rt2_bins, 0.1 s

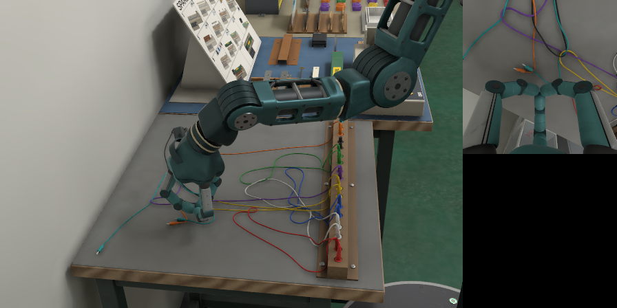R 518 192 30, 9 1 -100, -100 -4 -9, 3, tips 0 -11 136, 8 5 136, -8 5 136. Base. Camera 289 978 677, 16 -83 -54, -99 -16 -6

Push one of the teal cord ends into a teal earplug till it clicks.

0 137 130 129 127 118 132 233 128 128 128 128 128 128 128 128 128 128 128 128
